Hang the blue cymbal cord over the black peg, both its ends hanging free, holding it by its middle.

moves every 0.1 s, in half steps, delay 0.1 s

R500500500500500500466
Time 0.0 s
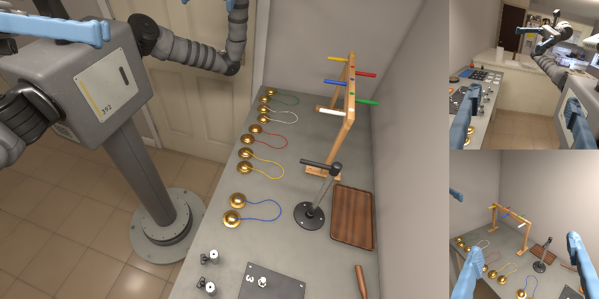C550 R450539346593529524533467412124e379569263 L484555427458507410409495542124e500633482

R505504498
R514512494501502503500
R533530488503506506500
R555550482508512511500
R575570474510516515500
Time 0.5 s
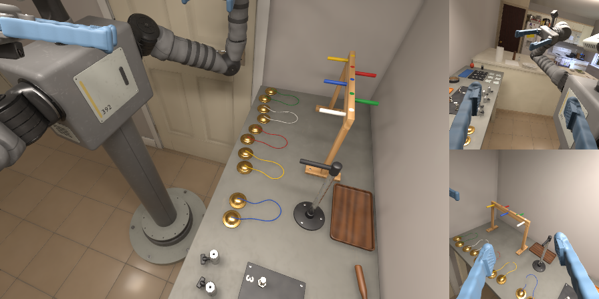C550 R454542344592531522532470410090e380571263 L484555427458507410409495542124e500633482

R588584470514518516500
R595592467513520518500
R597598466513522518500
R597602467513522518500
R596606469515524519500
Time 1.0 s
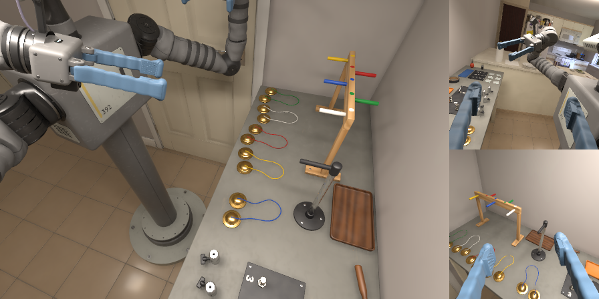C550 R473560338590541513522482404090e387577263 L484555427458507410409495542124e500633482

R593610470515524519500
R590612471515524519500
R585614473514524521500
R582616473516524522500
R579620479516524522500
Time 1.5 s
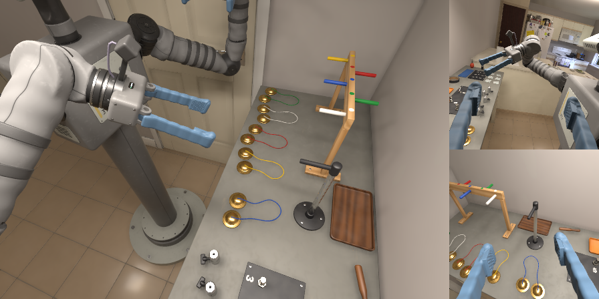C550 R489580332586551505510493401090e395584264 L484555427458507410409495542124e500633482

R577622480516524522500
R573626482514524521500
R572626484516524522500
R568628486516526522500
R567630488516526522500
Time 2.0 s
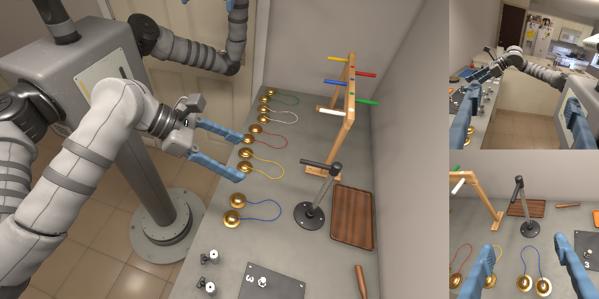C550 R506608328576565498492505400090e407595269 L484555427458507410409495542124e500633482

R564632491516526522500e548540530
R562632494516526522500e548534530
R559630495516526522500e548522530
R557632499517526523500e549522535
R556632500517526523500e553516537
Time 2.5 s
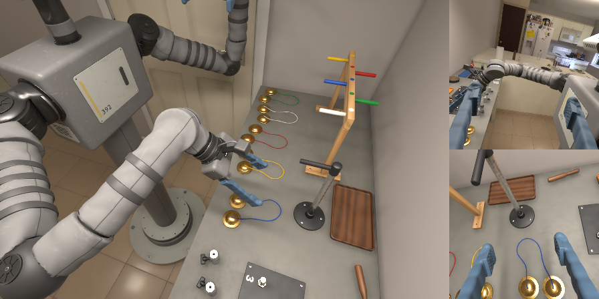C550 R517631327565576493475513404090e416601274 L484555427458507410409495542124e500633482

R556632505517526523500e554520542
R554626506516526522500
R551618507517524520500
R542598506514520516500
R528574506511514513500e531522535
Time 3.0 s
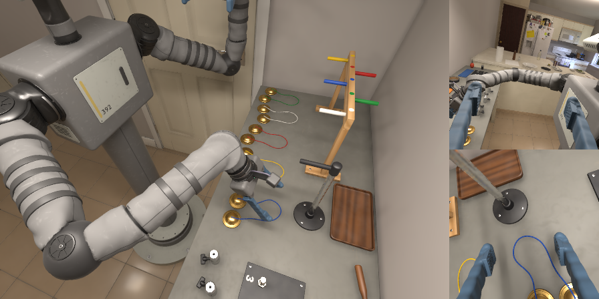C550 R528657328551586492456518412090e426606283 L484555427458507410409495542124e500633482

R518544505505510507500
R510522503
hold
hold
hold
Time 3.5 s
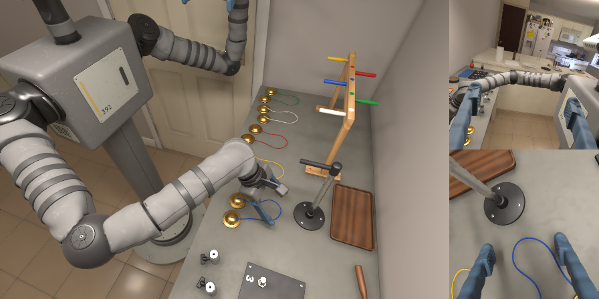C550 R531665328546588492450519415090e431609288 L484555427458507410409495542124e500633482

R503504499497500501463
R508510498493498505500
R515522497484498509500e532476526
R521532495476496512500e546462538
R522538493474496511500e549460544
R520542492477498508500e542468540
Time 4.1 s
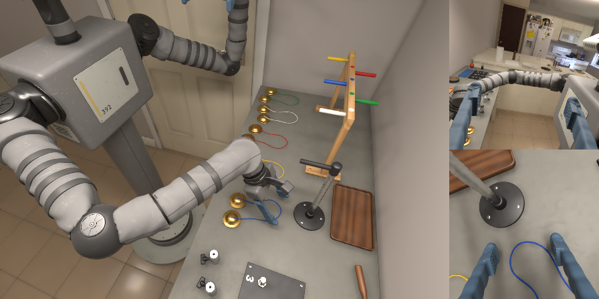C550 R534668328542589485451509413066e435606291 L484555427458507410409495542124e500633482

R514540494484498505500e529486531
R509536496492500502494e515500519
R504526497
R500512496500500500477
R498504492502500501500
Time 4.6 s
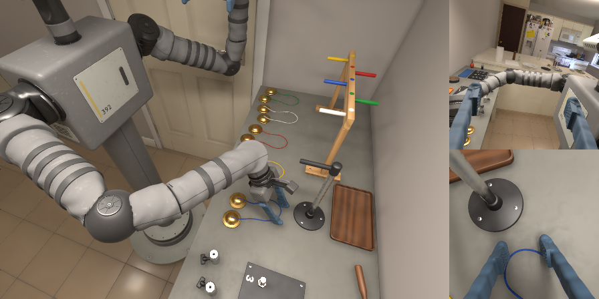C550 R536675327540589478452500413031e441603297 L484555427458507410409495542124e500633482

R494502486503500504490
R492502477504502509493
R489502469508504515500
R488502462513504523500
R487504461518504530500
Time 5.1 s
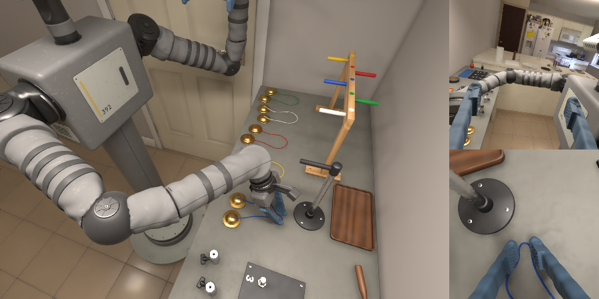C550 R535676323534592480451500413017e440603296 L484555427458507410409495542124e500633482

R487504466521504536500
R487504473524502540500
R490504481523502542500
R494504490522500539500
R496502498517500527500
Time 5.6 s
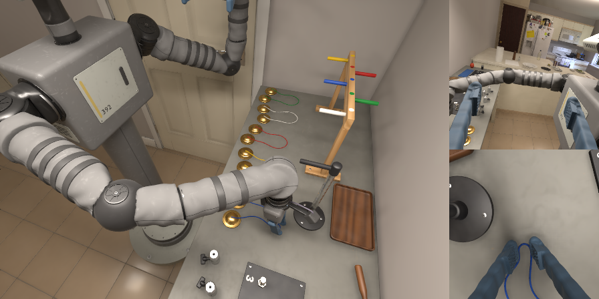C550 R532677317507600496449500414017e447600305 L484555427458507410409495542124e500633482

hold
hold
hold
hold
hold
hold
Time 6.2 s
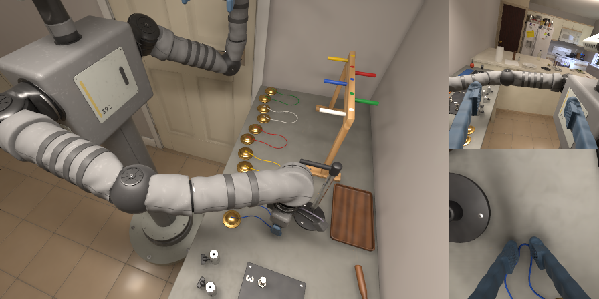C550 R532677317500600500449500414017e449600310 L484555427458507410409495542124e500633482

R500508500
R500512500500500500491
R500514500499500502491
R500512500499500502492
R499512502500500500495
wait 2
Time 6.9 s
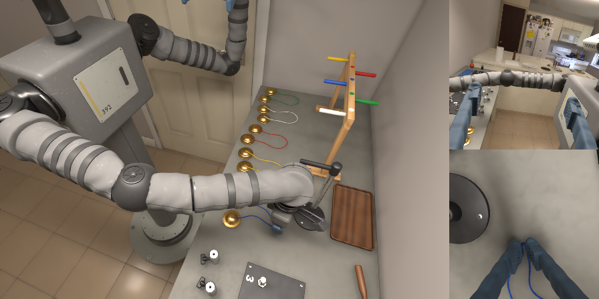C550 R532678317500600500449500414006e450600311 L484555427458507410409495542124e500633482

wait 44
R500508500500500500532
R500504500
R500500500
R499492502
R499484502
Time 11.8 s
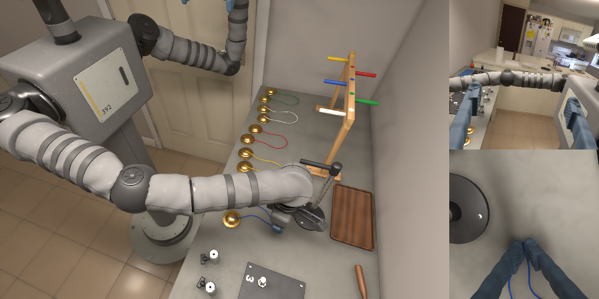C550 R532678317500600500449500414002e449600310 L484555427458507410409495542124e500633482

R499480497
R501478498500508500500
R500482500500544500500
R500488500500586500500
R500496500500618500500
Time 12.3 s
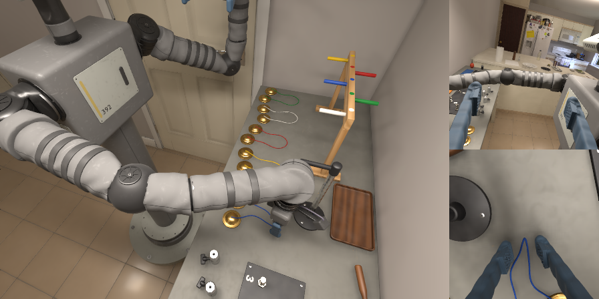C550 R532674317500600500444500417034e449598310 L484555427458507410409495542124e500633482

R500498500500634500500
R500500500500640500500
R500500500500642500500
R500500500500642500500
R499500502500634500500
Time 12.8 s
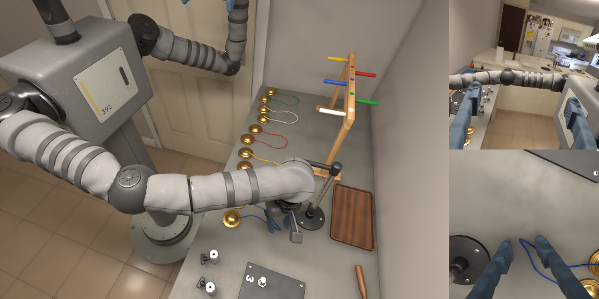C550 R532673317500600500400500491034e449600310 L484555427458507410409495542124e500633482

R500500500500598500500
hold
hold
hold
hold
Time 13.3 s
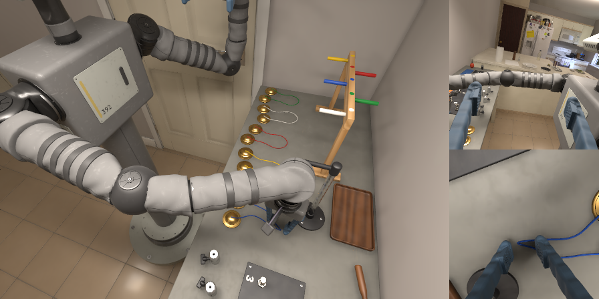C550 R532674317500600500414500551034e449601310 L484555427458507410409495542124e500633482

hold
R500502500500504500490
R500502500500510500500
R500504500500522500500
R501508498500530500500
R501512498500532500500
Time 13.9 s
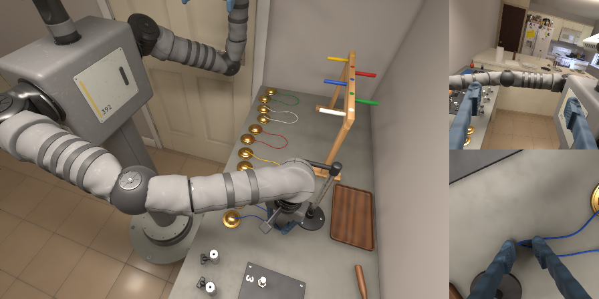C550 R532674317500600500418500557024e449601310 L484555427458507410409495542124e500633482

R501518498500528500500
R500524500500520500500
R500528500
R500522500
R500520500500500500476
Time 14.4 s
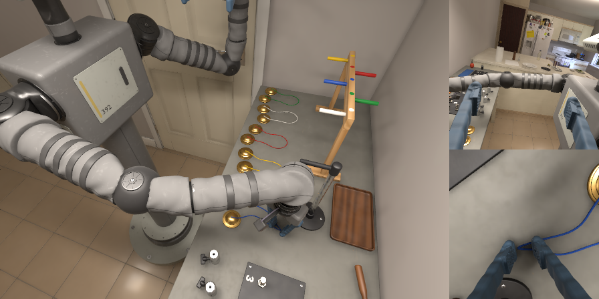C550 R532677316500600500428500569024e449603311 L484555427458507410409495542124e500633482

R500518500500500500500
hold
hold
hold
hold
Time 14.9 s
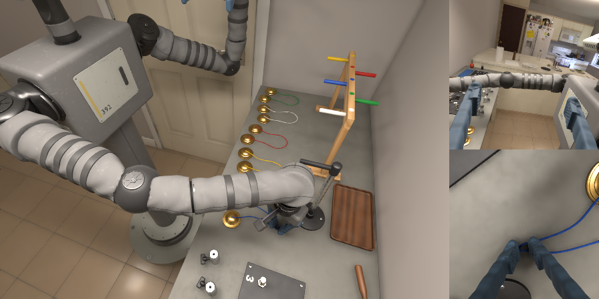C550 R532677317499600501428499569001e450603312 L484555427458507410409495542124e500633482

hold
hold
hold
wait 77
R499508497502498496500
R494500499504496493500
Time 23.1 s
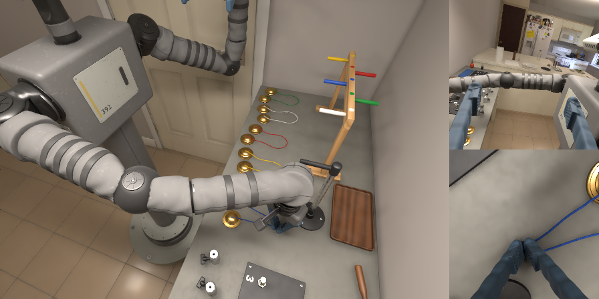C550 R532677317500600501428499569001e449604311 L484555427458507410409495542124e500633482

R474484511511492488500e449520421
R448466525517488482500
R422446540521484477500
R404432549522480475500
R397420554522476475500
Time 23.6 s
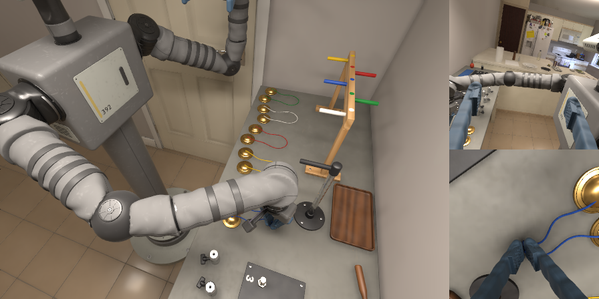C550 R526673320509599507424502565001e439607296 L484555427458507410409495542124e500633482

R397408554523474474500
R405394551520472475500
R415384545518468475500
R431376536512468477500
R447374526508468481500
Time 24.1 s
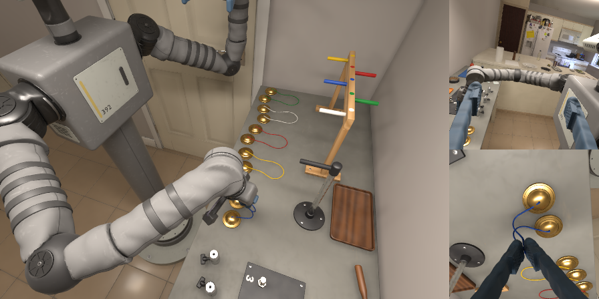C550 R507655330525594523415510552001e418608277 L484555427458507410409495542124e500633482

R466384516503474486500
R484396509500480491500
R501402507500488496500
R516400504502494496500
R537390506
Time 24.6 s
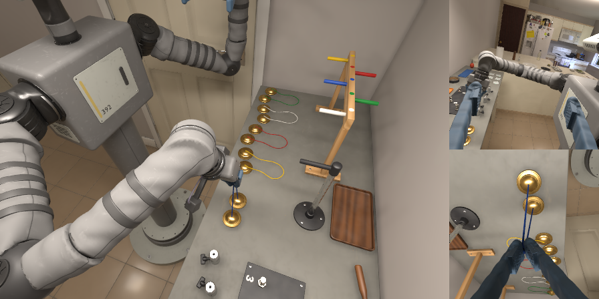C550 R500633334530591530409517538001e413600273 L484555427458507410409495542124e500633482

R555384507502498496500
R572382509502498496500
R581382509503498495500
R586386509
R588388508503500495500
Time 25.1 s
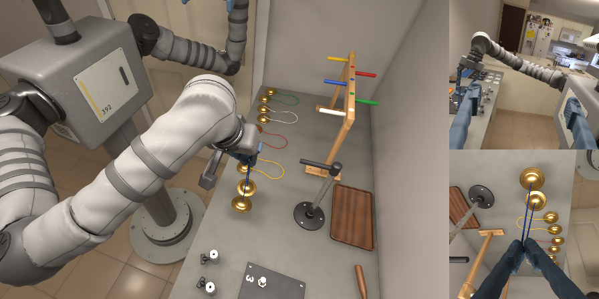C550 R511610335530590532409518536001e424586279 L484555427458507410409495542124e500633482

R586402509503500495500
R579418508503500495500
R562446506503500495500
R546468504501500494500
R526484502501500494500
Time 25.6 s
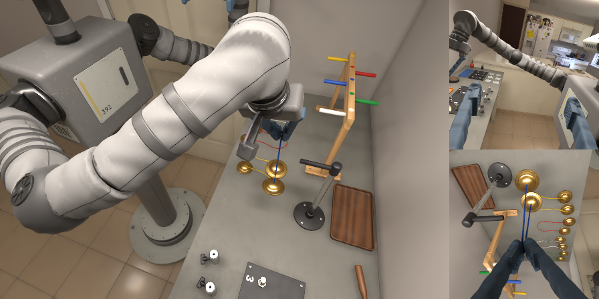C550 R528591337532588535409519536001e436571293 L484555427458507410409495542124e500633482

hold
hold
hold
hold
hold
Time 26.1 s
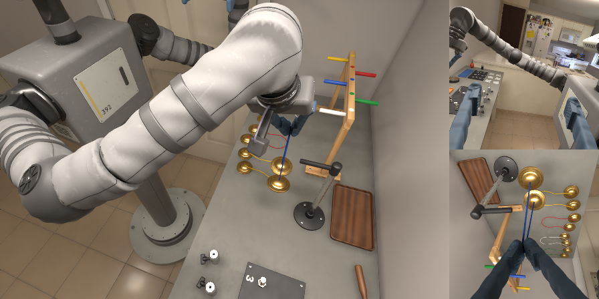C550 R531590337534587535409521536001e437571294 L484555427458507410409495542124e500633482

hold
hold
hold
hold
hold
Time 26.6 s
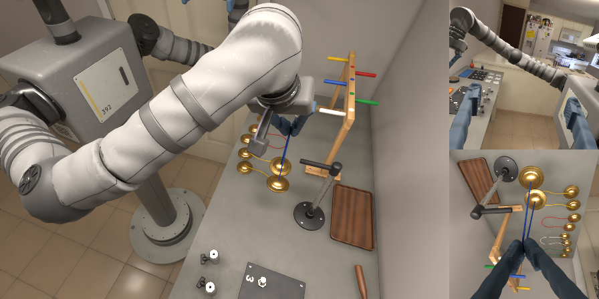C550 R531590337534587535409521536001e437571294 L484555427458507410409495542124e500633482

hold
hold
hold
hold
hold
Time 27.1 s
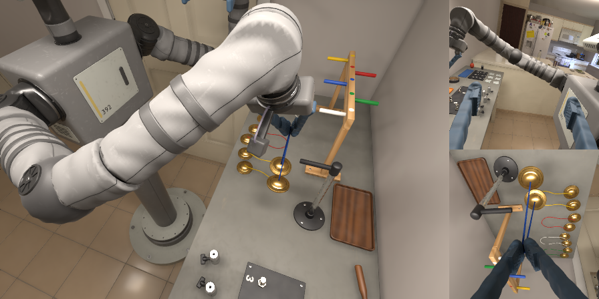C550 R531590337534587535409521536001e437571294 L484555427458507410409495542124e500633482

hold
hold
hold
hold
hold
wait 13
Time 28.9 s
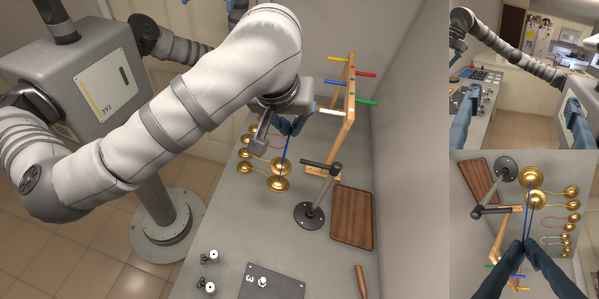C550 R531590337534587535409521536001e437571294 L484555427458507410409495542124e500633482

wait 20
R505500498
R512500495
R523500492
R532498487
R540498485
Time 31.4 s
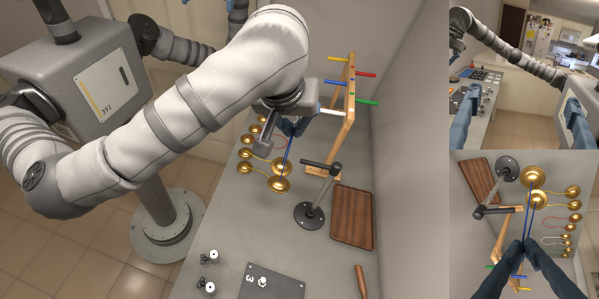C550 R534590336534587535409521536001e439570296 L484555427458507410409495542124e500633482

R545498483
R545500483
R546504481
R543518482
R541532483
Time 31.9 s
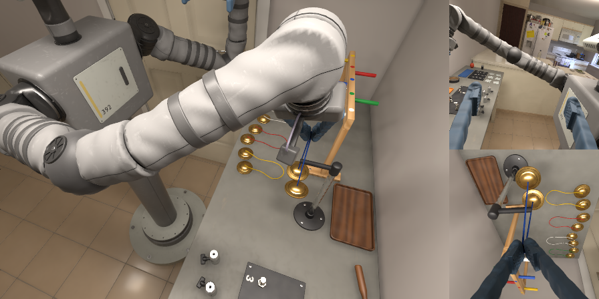C550 R542591333534587536409520536001e443567303 L484555427458507410409495542124e500633482

R532554487
R521568491
R512576495
R504574497
R500558500
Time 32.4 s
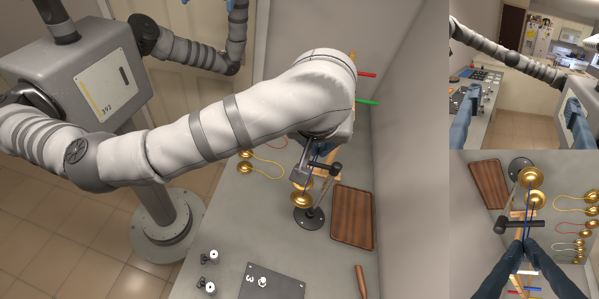C550 R547602331534587535409521536001e446572306 L484555427458507410409495542124e500633482

R499540502
R500522500
hold
hold
hold
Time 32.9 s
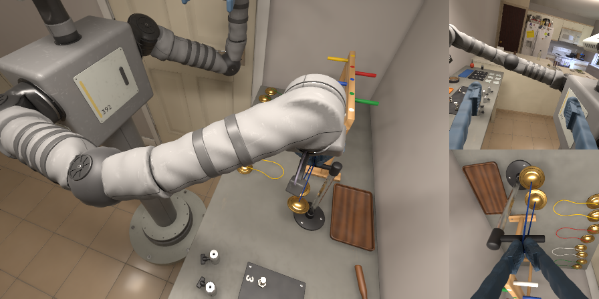C550 R547609331534587535409521536001e445578303 L484555427458507410409495542124e500633482

hold
hold
hold
hold
hold
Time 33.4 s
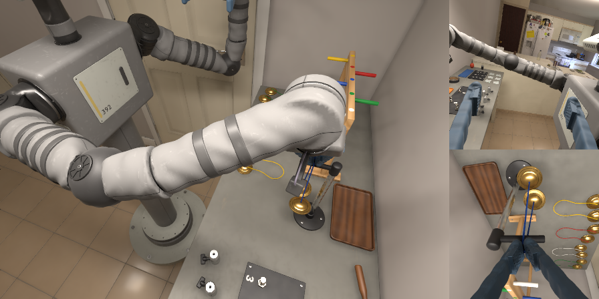C550 R547609331534587535409521536001e445578303 L484555427458507410409495542124e500633482

hold
hold
hold
hold
hold
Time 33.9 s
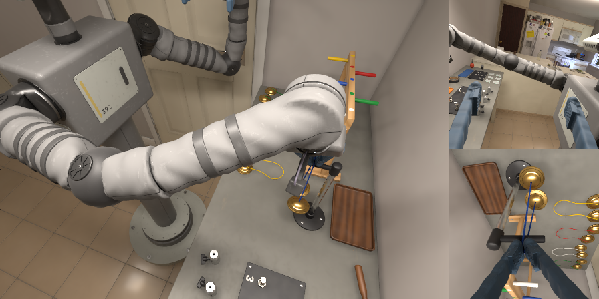C550 R547609331534587535409521536001e445578303 L484555427458507410409495542124e500633482

hold
hold
hold
hold
hold
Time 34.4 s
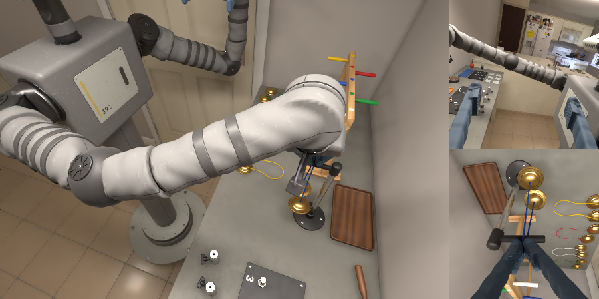C550 R547609331534587535409521536001e445578303 L484555427458507410409495542124e500633482

hold
hold
hold
hold
hold
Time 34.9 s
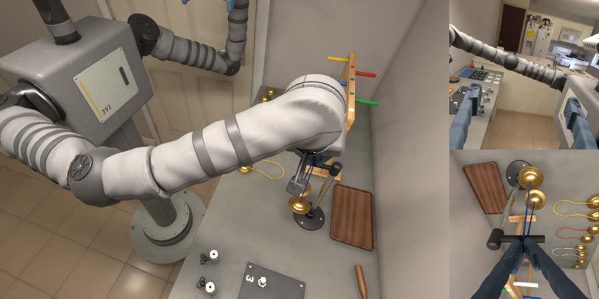C550 R547609331534587535409521536001e445578303 L484555427458507410409495542124e500633482

hold
hold
hold
hold
hold
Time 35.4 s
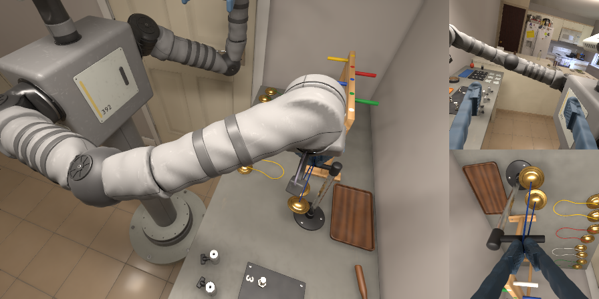C550 R547609331534587535409521536001e445578303 L484555427458507410409495542124e500633482

hold
hold
hold
hold
hold
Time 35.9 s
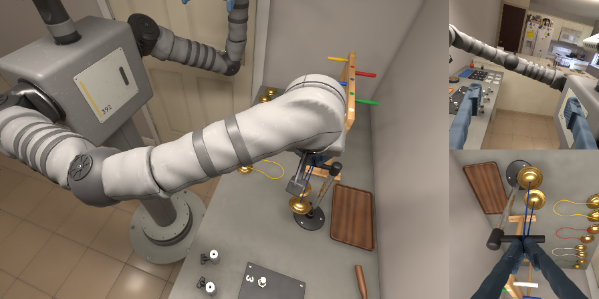C550 R547609331534587535409521536001e445578303 L484555427458507410409495542124e500633482

hold
hold
hold
hold
hold
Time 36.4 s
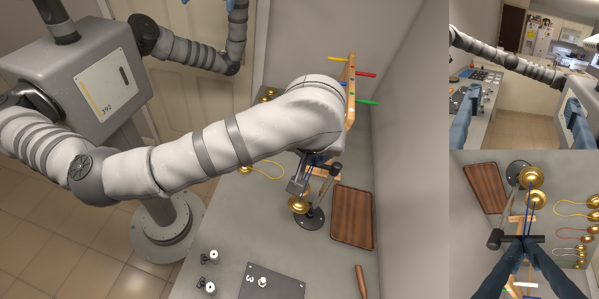C550 R547609331534587535409521536001e445578303 L484555427458507410409495542124e500633482

hold
hold
hold
hold
hold
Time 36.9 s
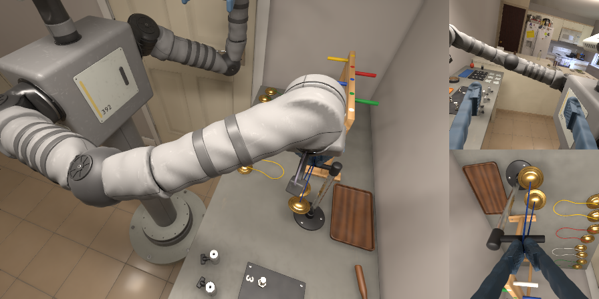C550 R547609331534587535409521536001e445578303 L484555427458507410409495542124e500633482

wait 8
R500500500500500500516
hold
hold
hold
hold
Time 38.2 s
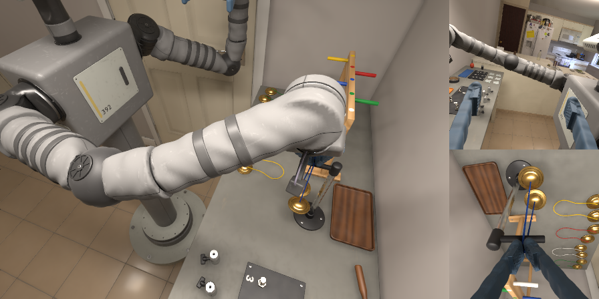C550 R547609331534587535409521536001e445578303 L484555427458507410409495542124e500633482

hold
hold
R496494498
R494486494
R482466488
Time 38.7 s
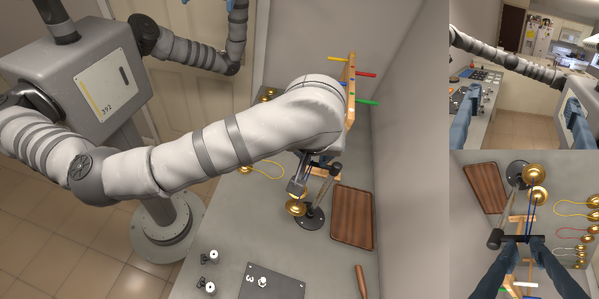C550 R547609331534587535409521536018e445578303 L484555427458507410409495542124e500633482

R469446481500500500540
R443432483500500500540
R418428493500500500540e448484436
R401438504502500501540
R398448509502500501529
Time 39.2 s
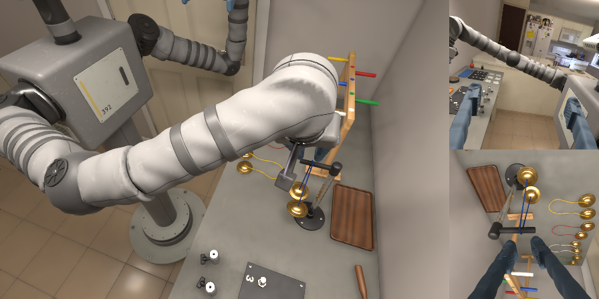C550 R539599329535587535409521536031e440574296 L484555427458507410409495542124e500633482

R413462510
R434474510
R460484508
R479492505
hold
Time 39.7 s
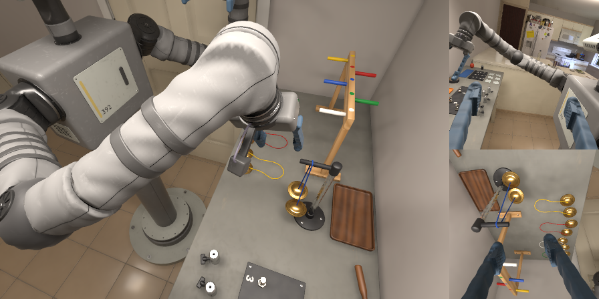C550 R523591330535587535410522537060e430574286 L484555427458507410409495542124e500633482

hold
hold
hold
hold
hold
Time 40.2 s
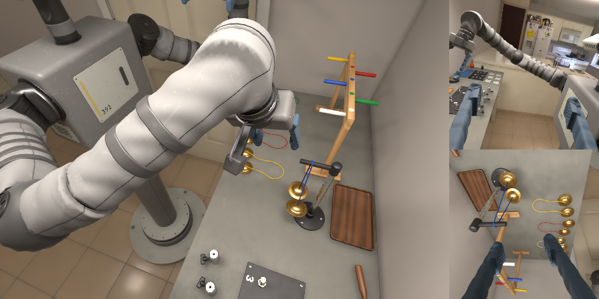C550 R522591330534587535409521537060e430573285 L484555427458507410409495542124e500633482

hold
hold
hold
hold
hold
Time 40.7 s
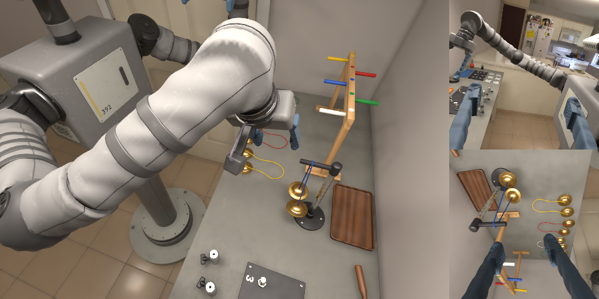C550 R522591331534587535409521536060e430573286 L484555427458507410409495542124e500633482

hold
hold
hold
hold
hold
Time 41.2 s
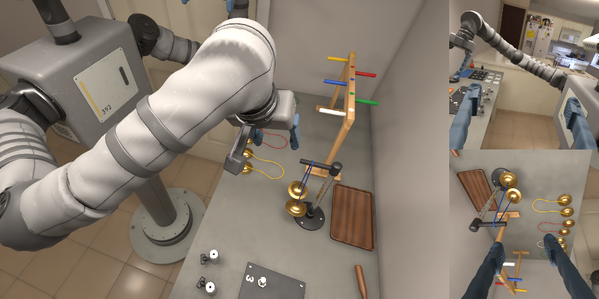C550 R522591331534587535409521536060e430573286 L484555427458507410409495542124e500633482

hold
hold
hold
hold
hold
